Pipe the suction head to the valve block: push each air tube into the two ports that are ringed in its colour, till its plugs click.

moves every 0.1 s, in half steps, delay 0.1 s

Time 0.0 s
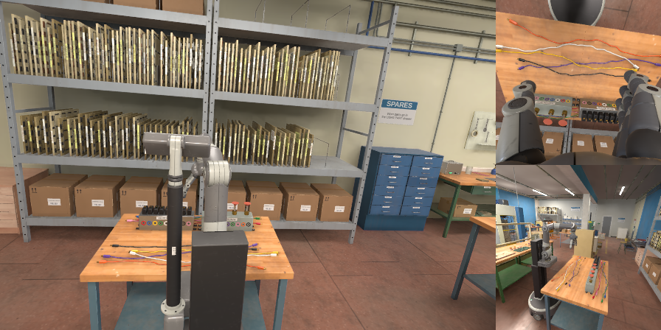C513 R450627607500600500402500481152t500408676i530590678m500590678r470590678e479571513

hold
R500498500
R500490500e500490500
R500480500e500480500
R500472500e500470500
R500466500e500464500
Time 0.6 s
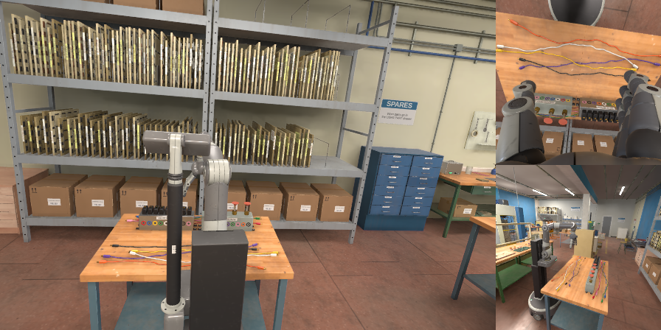C513 R450625607500600500402500481152t500408676i530590678m500590678r470590678e479569513

R500458500e500460500
R500450500e500460502
R502452500e500460502
R502458500e500460500
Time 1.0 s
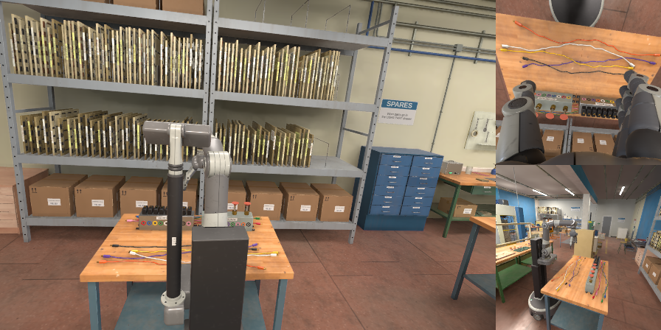C513 R450615607500600500402500481152t500408676i530590678m500590678r470590678e479561514

R500460500e500460500
R500460500e500460500
R500458500e500460500
R500462500e500460500
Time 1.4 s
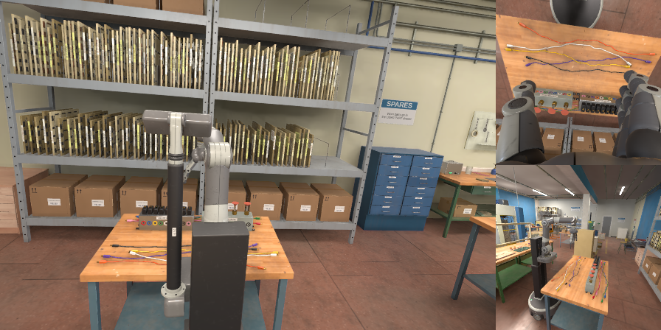C513 R450606607500600500402500481152t500408676i530590678m500590678r470590678e479552514

R500460500e500460500
R500460500e500460500
R500462500e500460500
R500460500e500460500
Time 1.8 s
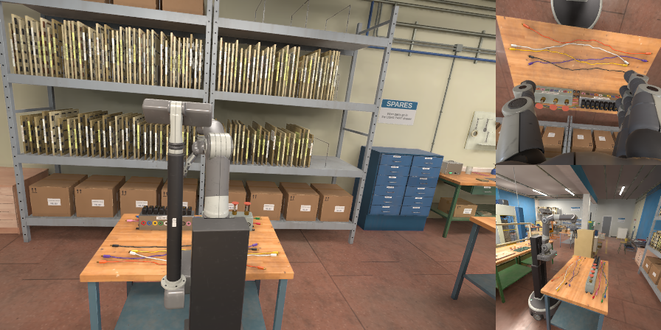C513 R450597607500600500402500481152t500408676i530590678m500590678r470590678e479543514

R502460500e500460500
R502460500e500460500
R500462500e500460500
R500460500e500460500
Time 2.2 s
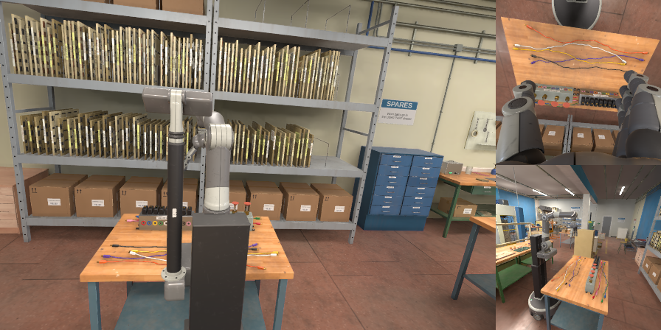C513 R450588607500600500402500481152t500408676i530590678m500590678r470590678e479534514

R500460500e500460500
R500460500e500460500
R500460500e500460500
R500462500e500460500
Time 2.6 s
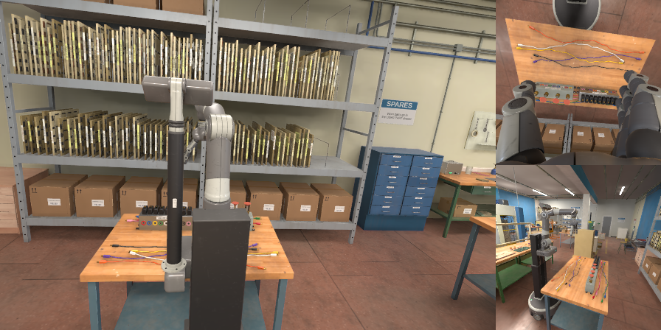C513 R450579607500600500402500481152t500408676i530590678m500590678r470590678e479525514

R500460500e500460500
R500460500e500460500
R500460500e500460500
R500464500e500460500
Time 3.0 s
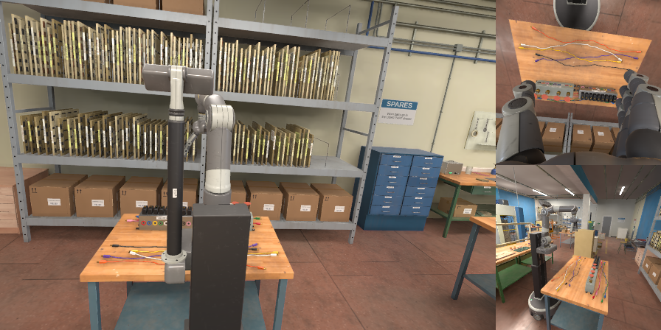C513 R450570607500600500402500481152t500408676i530590678m500590678r470590678e479516514

R500470500e500460498
R500480500e500468498
R500490500e500484498
hold
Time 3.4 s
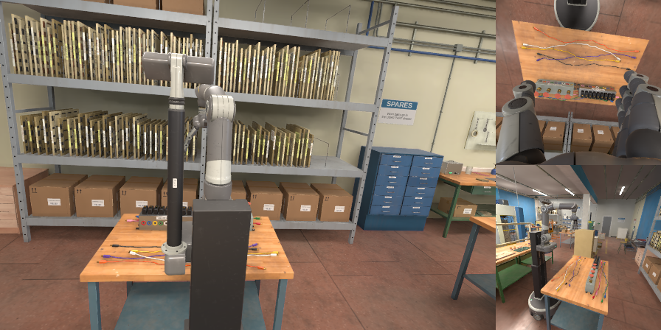C513 R450564607500600500402500481152t500408676i530590678m500590678r470590678e479508514

R500498500
hold
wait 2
Ri500502499r500502499
Ri500511495r500511495
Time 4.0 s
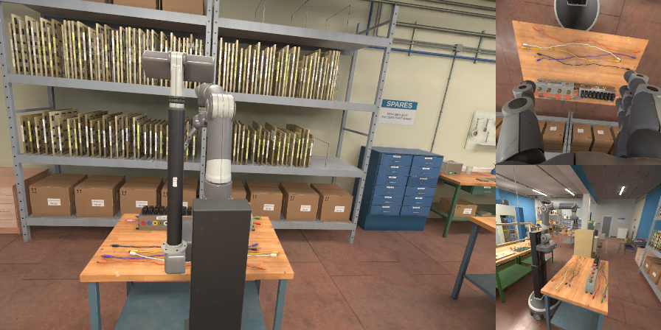C513 R450564607500600500402500481152t500408676i530590678m500590678r470590678e479507513

Ri500517491r500517491
Ri500523487r500523487
Ri500521487r500521487
Ri500518487r500518487
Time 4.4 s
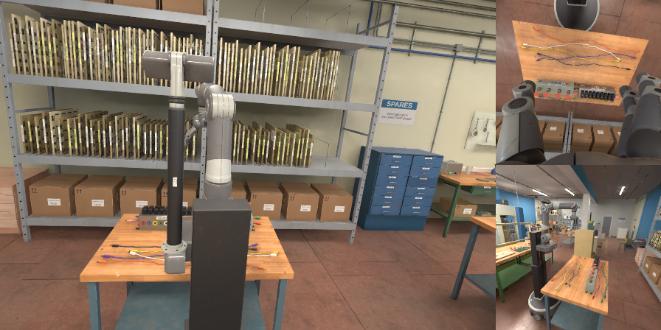C513 R450564607500600500402500481152t500407676i530611667m500590678r470611667e479507513

hold
hold
hold
R506524504502506504500t500508500m500492500
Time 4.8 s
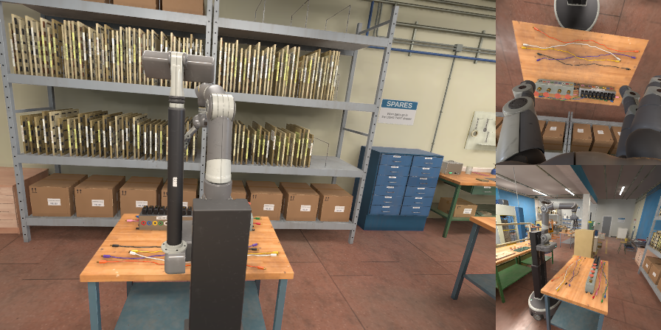C513 R450564607500600500402500481152t500407676i530623658m500590678r470623658e479507513

R511550509501514508500t500512500m500488500
R517574511503520512500t500511500m500489500
R521588516505524516500t500509499m500490499
R523596516507526517500t500507499m500489499
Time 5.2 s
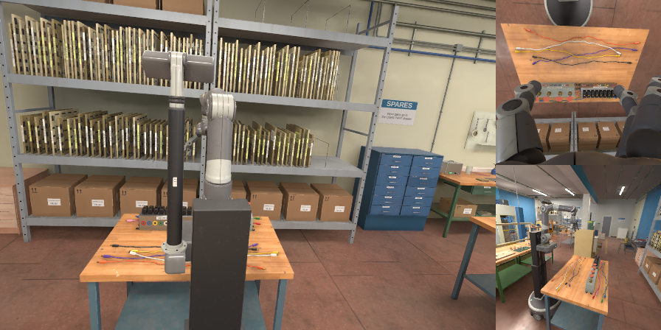C513 R453576609493600502401493492135t500419676i530623658m500577679r470623658e479507512

R523598516509526517500t500507500m500489500
R523598514509528517500t500507500m500488500
R523598514509528517500t500507500m500488500
R521598516511528515500t500508500m500488500
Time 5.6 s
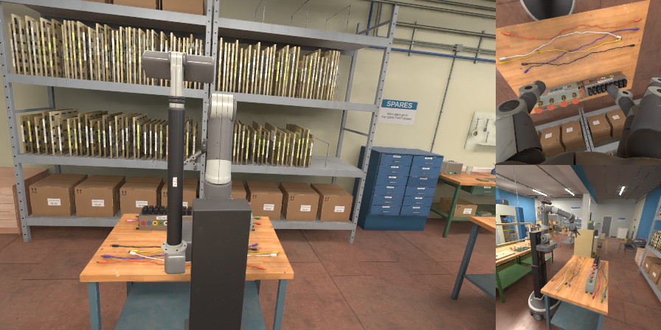C513 R457598613482598509403481512112t500427676i530623658m500563678r470623658e480507511

R523598516513528515500t500508499m500488500
R521600516513528515500t500509499m500488498
R521600516513528513500t500509500m500488493
R521600516513528513500t500509500m500488487
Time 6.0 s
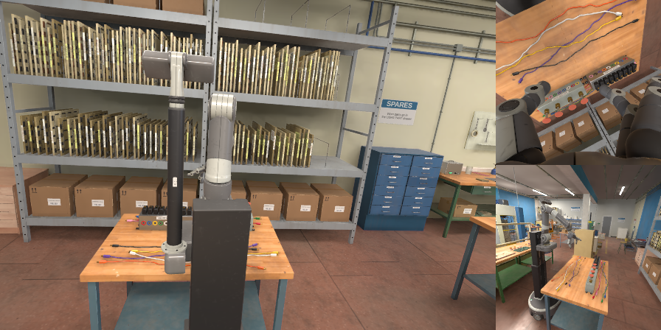C513 R461620617474594521410468530088t500437676i530623658m500548677r470623658e480508515

R521596514513528513500t500510500m500487485
R519580512511524509500t500510500m500489489
R515564509509518507500t500510498m500490495
R511556507510516505500t500512490m500491498
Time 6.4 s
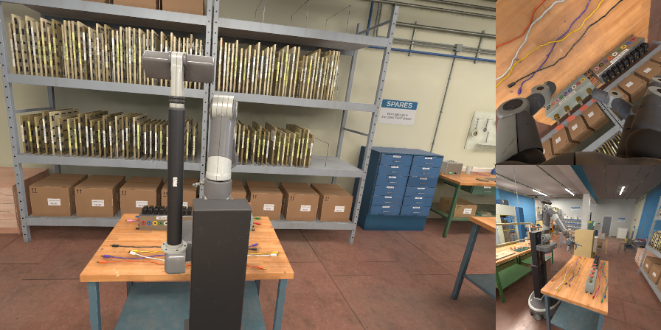C513 R465639620471590533420458544061t500447676i530623658m500532661r470623658e481508525

R511552507510516505500t500512486m500488499
R509544507508514505500t500511485m500495500
R508540505508512503500t500511490m500495500
R508538505508510503500t500508495m500497500
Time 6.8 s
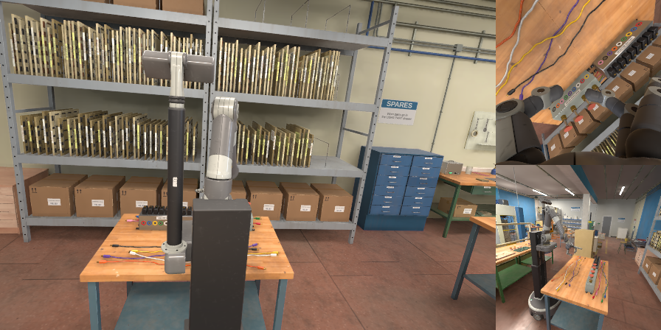C513 R467650622472587541427453550035t500463661i530623658m500522660r470623658e482510534

R508538505506510504500t500507499
R507536507506512504500t500505500
R505536506506512504500t500507500e492514542
R506532504503516506500t500506500e478514540
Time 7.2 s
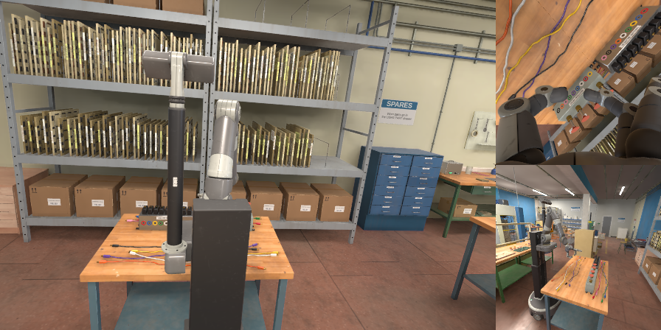C513 R469659623473584547433448554024t500471658i530623658m500519660r470623658e483513543

R504518502494536518500t500505500e484508523
R502504502485556531500t500505500
R502498500481566538500t500500499i500501499m500498500r500501499
R502498500478566540500t500502499i500499501m500494498r500499501
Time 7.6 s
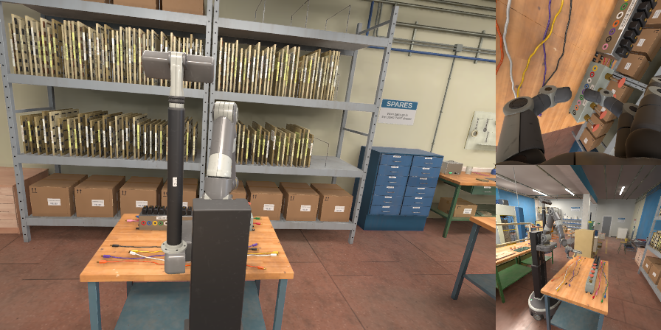C513 R470662624475583550463444574018t500477658i530623658m500519660r470624658e481515549

R500500500478564540500t500501500i500501499m500499500r500501499
R500500500481564538500t500504499i500499500m500497498r500499500
R500500500481566538500t500502500i500502498m500503501r500502498
R500498500481566538500i500504496m500503501r500504496
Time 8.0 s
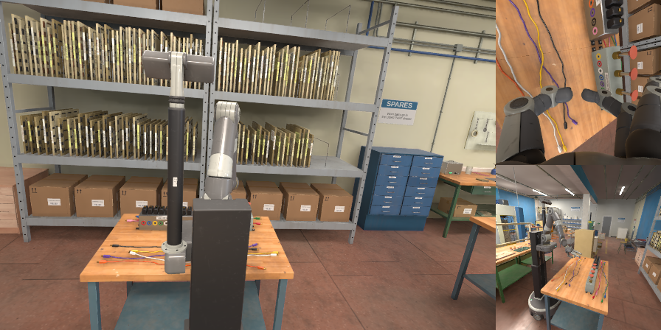C513 R470662624474583550522455587013t500479657i530621661m500515658r470621661e483515548

R500498500480564540500t500500501i500503497r500503497
R500500500480564540500i500505496r500505496
R500500500479566538500
R500500500479566538500e516500497
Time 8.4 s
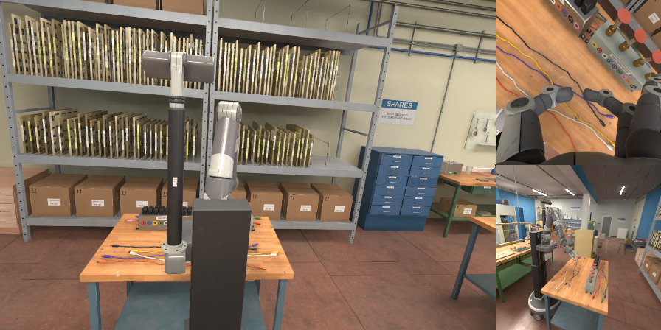C513 R470662624474583550572482567015t500479658i530621660m500518660r470621660e484515548

R498500500480564540500
R500500498483558537500i500502498r500502498
R500500500490534521500
R500500500497510506500
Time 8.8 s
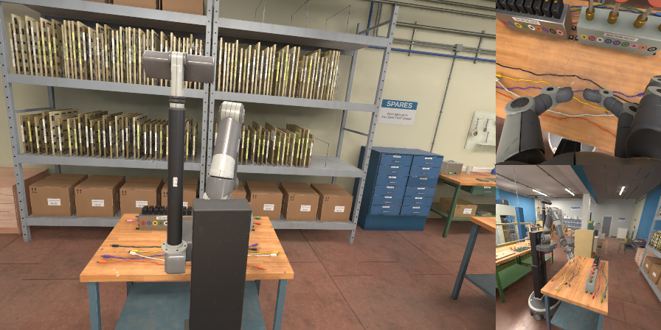C513 R470662624474583550595512529015t500479658i530623658m500518660r470623658e487515548

hold
R500498500500500500500
hold
R500500500i500503497r500503497
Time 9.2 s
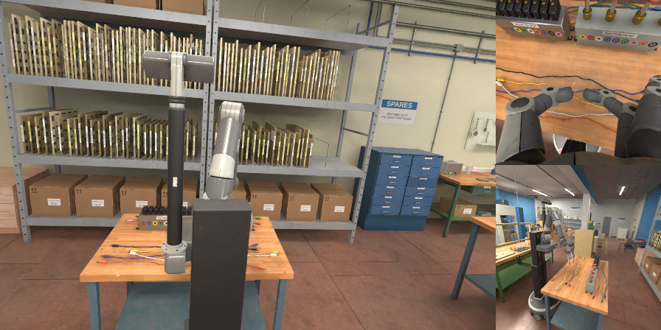C513 R470662624474583550595513527015t500479658i530623659m500518660r470623659e488515548

E499501
E496508
E493515
E493515
hold
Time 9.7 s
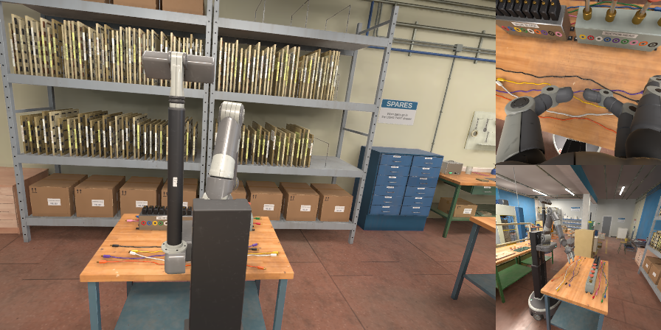C513 R470662624474583550595513527015t500479658i530622659m500518660r470622659e488515548

hold
hold
hold
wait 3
B500500498
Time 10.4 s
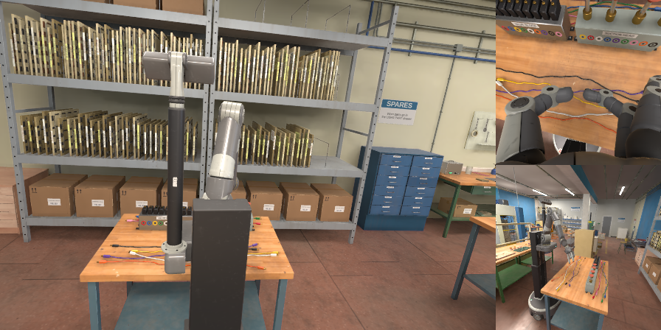C513 R470662624474583550595513527015t500479658i530622659m500518660r470622659e488515548

B500500493
B500500487
B500500481
B500500474
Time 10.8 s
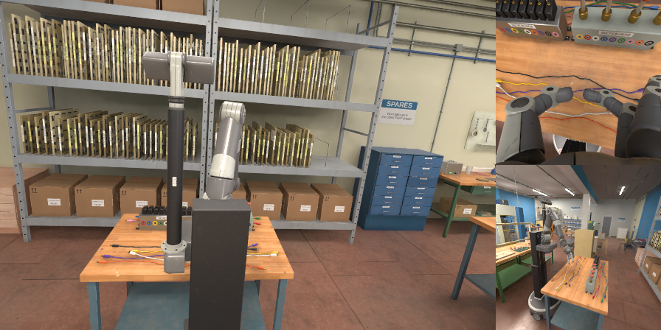C513 R473662624476583551596513525015t500479658i530622659m500518660r470622659e489515548

R502500500 B500500468
B500500463
B500500458
B500500453
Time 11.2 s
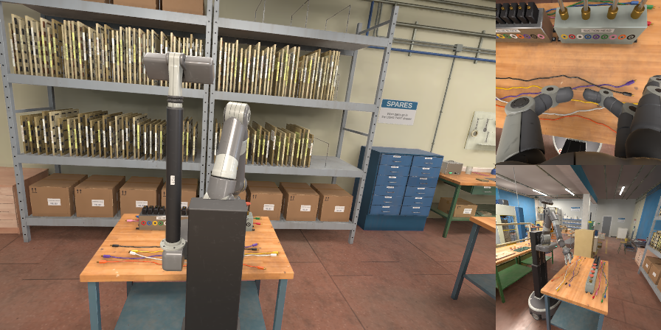C513 R486662625481583553598513515015t500479658i530622659m500518660r470622659e493515547

B500500448
R502500500 B500500443
B500500438
B500500434
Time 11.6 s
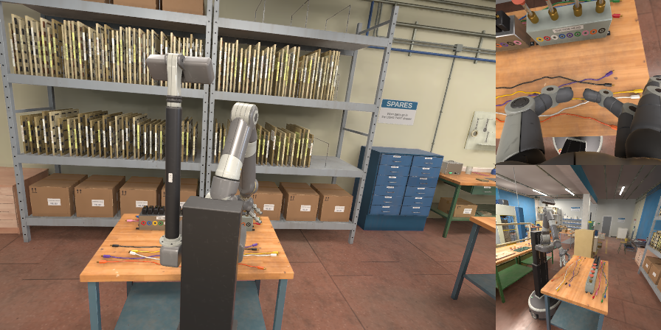C513 R508662622490583555599513498015t500479658i530622659m500518660r470622659e501515545

B500500431
B500500428
B500500424
B500500422
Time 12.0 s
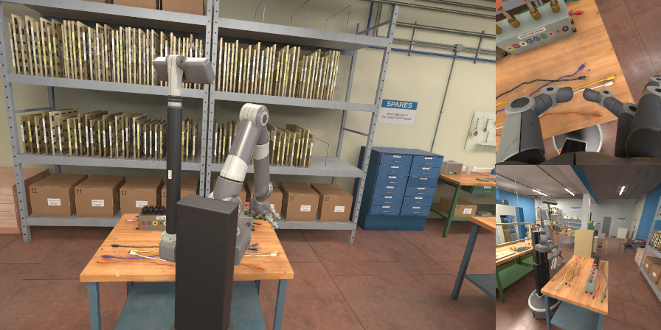C513 R534662614502583556596513477015t500479658i530622659m500518660r470622659e511515540

B500500420
B500500418
B500500416
B500500416
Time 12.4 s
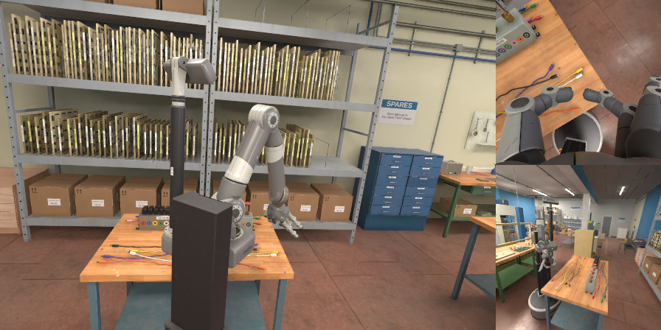C513 R562662598516583554588513454015t500479658i530622659m500518660r470622659e521515532

B500500416
B500500416
B500500416
B500500417
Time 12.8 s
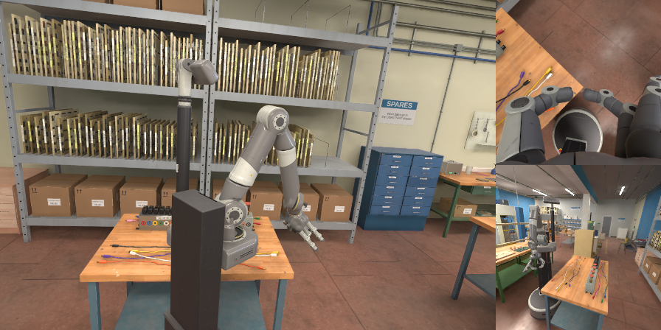C513 R585662574529583548573513433015t500479658i530622659m500518660r470622659e529515521

B500500419
B500500421
B500500423
B500500426
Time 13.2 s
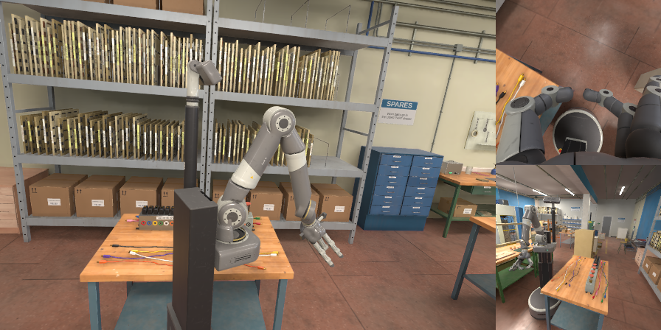C513 R601662547540583539554513417015t500479658i530622659m500518660r470622659e533515509

B500500430
B500500433
B500500437
B500500441
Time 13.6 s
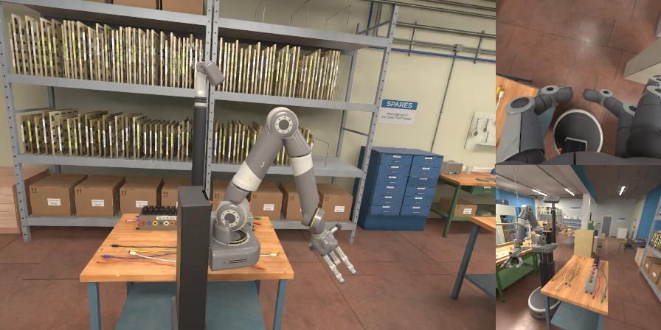C513 R609662520548583530535513407015t500479658i530622659m500518660r470622659e535515498

B500500445
B500500450
B500500455
B500500461
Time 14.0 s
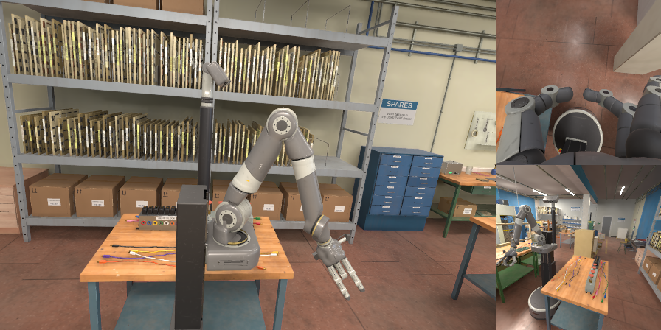C513 R611662500552583522520513403015t500479658i530622659m500518660r470622659e534515489

B500500467
R500500502 B500500472
B500500478
B500500484
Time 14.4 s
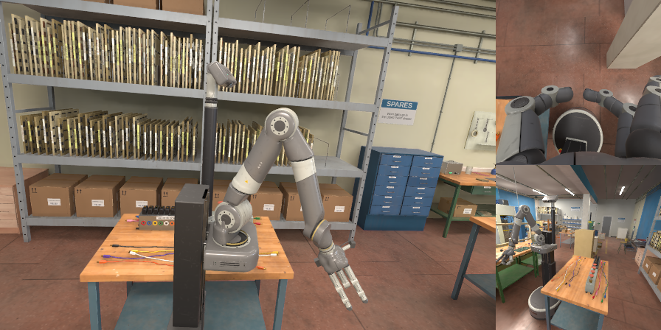C513 R611662487554583517510513401015t500479658i530622659m500518660r470622659e533515483

R500498502 B500500490
hold
B504500500
B512500501
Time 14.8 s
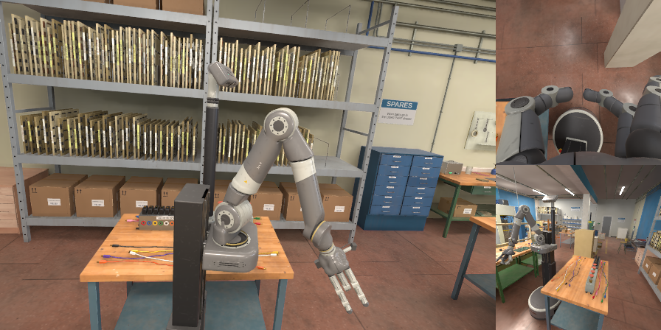C513 R611662484554583515508513401015t500479658i530622659m500518660r470622659e532515482

R502502500 B522500501
B530500500
B538500500
B545500501
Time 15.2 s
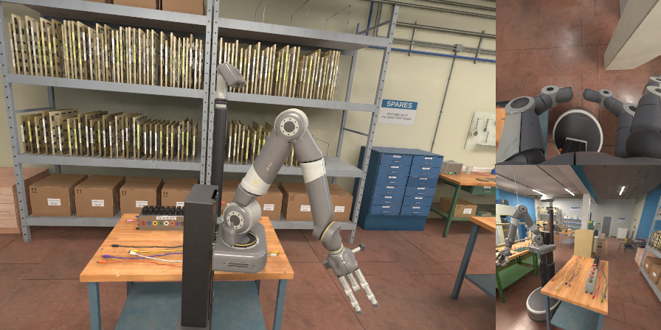C513 R621662484554583515508513401015t500479658i530622659m500518660r470622659e541515482

B551500501
B556500500
B561500500
B565500501
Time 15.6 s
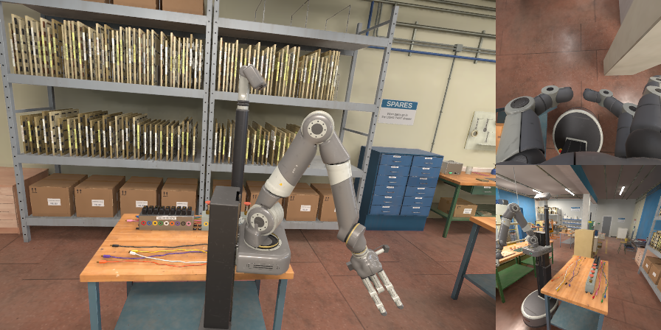C513 R644662484554583515508513401015t500479658i530622659m500518660r470622659e563515482

B567500501
B568500500
B569500500
B568500501
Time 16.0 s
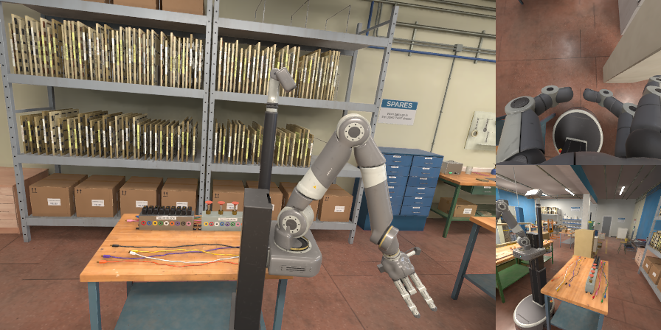C513 R674662484554583515508513401015t500479658i530622659m500518660r470622659e592515482

B566500501
B563500500
B559500500
B553500500
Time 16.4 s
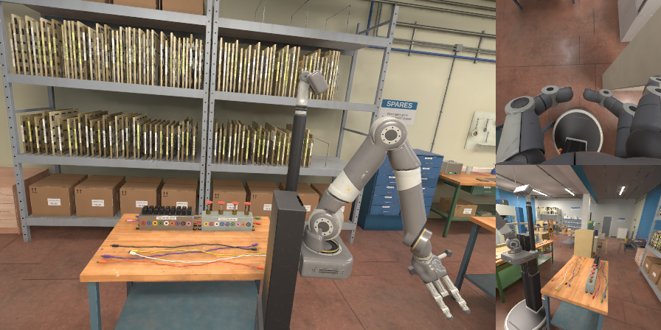C513 R703662484554583515508513401015t500479658i530622659m500518660r470622659e622515482

B547500501
B540500501
B532500500
B524500500
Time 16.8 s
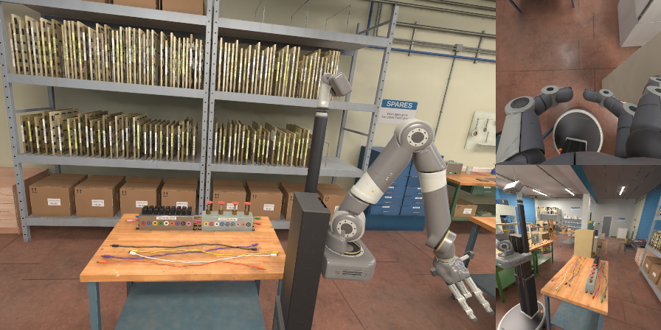C513 R723662485554583516508513401015t500479658i530622659m500518660r470622659e643515482

B516500500
B507500500
B503500502
B504500507
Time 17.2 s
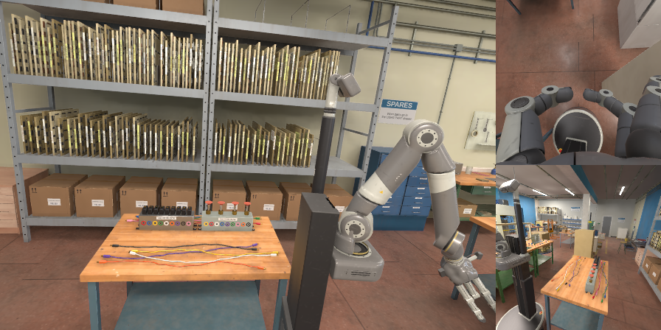C513 R729662485554583516508513401015t500479658i530622659m500518660r470622659e651515482

B508500514
B512500521
B516500527
B520501533
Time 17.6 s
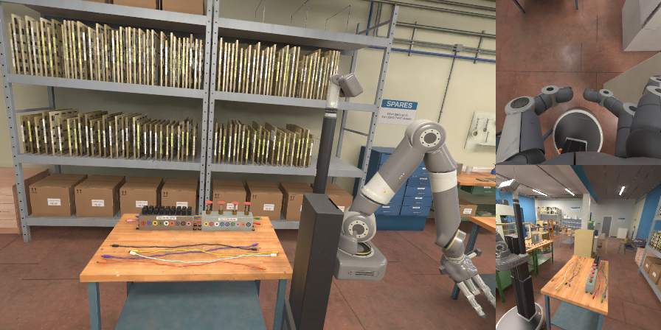C513 R733662491553583518513513402015t500479658i530622659m500518660r470622659e654515484

R500500502 B524501539
B527501544
B530501549
B532502555
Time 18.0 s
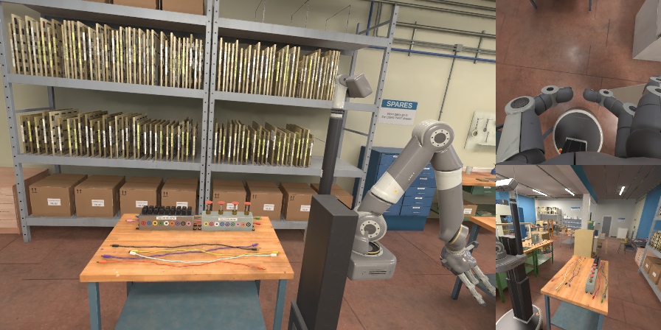C513 R744662508551583525525513404015t500479658i530622659m500518660r470622659e666515491

B535502559
B538502562
B541503567
R502500502 B543503571
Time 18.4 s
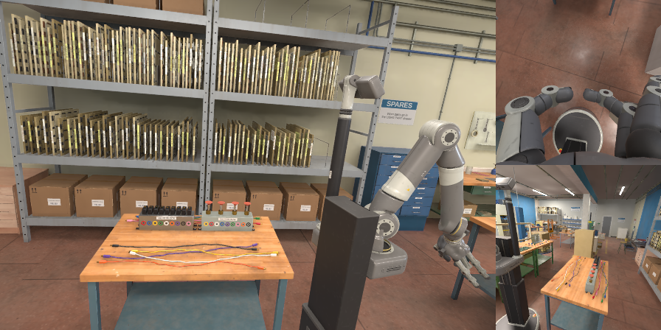C513 R755662536545583534543513410015t500479658i530622659m500518660r470622659e681515504

B545503572
B547503576
B548504580
B549504581
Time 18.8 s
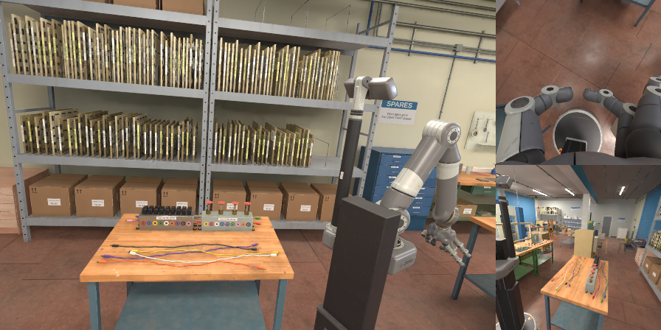C513 R762662573536583543562513423015t500479658i530622659m500518660r470622659e697515524

B550504581
B550504581
R500500500500498500500 B550504583
B550504582
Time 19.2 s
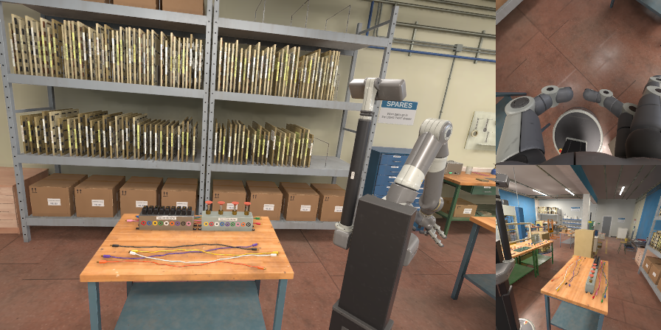C513 R759662614524583551580513441015t500479658i530622659m500518660r470622659e709515550

R497500500 B550504582
B549504580
B548504579
B547504577
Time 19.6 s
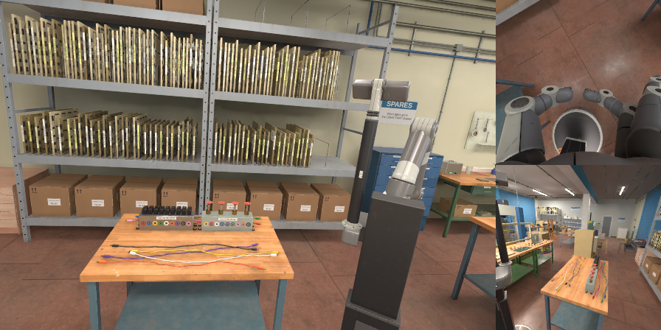C513 R746662653510583555592513464015t500479658i530622659m500518660r470622659e714515578

B546504574
B544504571
B542504568
B539503563
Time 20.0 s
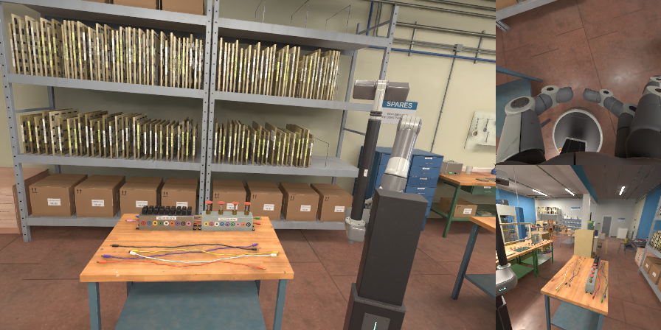C513 R726662684497583556598513486015t500479658i530622659m500518660r470622659e712515604

B537503558
R502498499 B534503555
B531503550
B528502543
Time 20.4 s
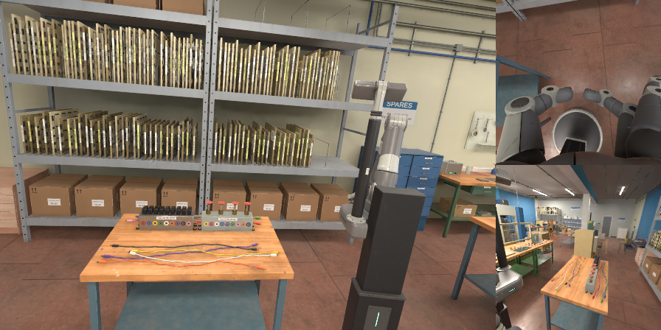C513 R705662706486583554599513505015t500479658i530622659m500518660r470622659e705515625

R500500498 B525502537
R502500498500502500500 B521502532
B518502526
B514501520
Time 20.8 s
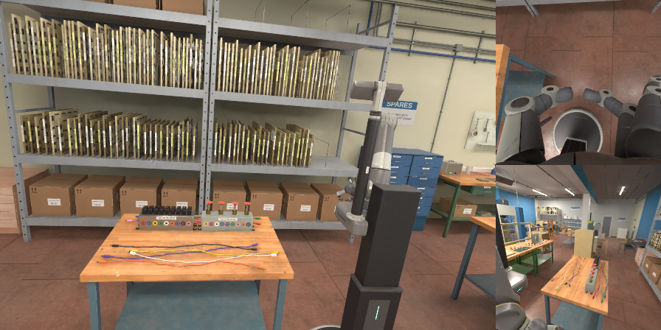C513 R689662717480583552598513516015t500479658i530622659m500518660r470622659e699515638

B510501514
R504500500 B506501510
B503501505
hold
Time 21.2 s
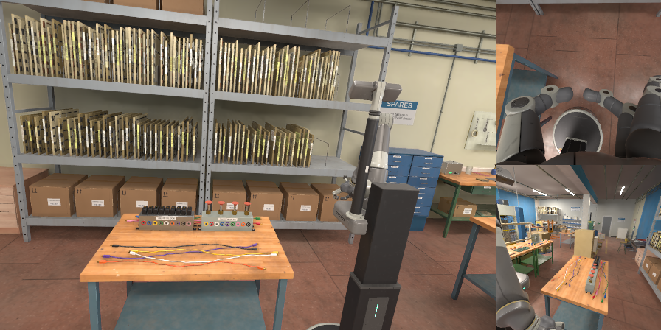C513 R684662721478583552597513520015t500479658i530622659m500518660r470622659e696515644

hold
hold
hold
hold
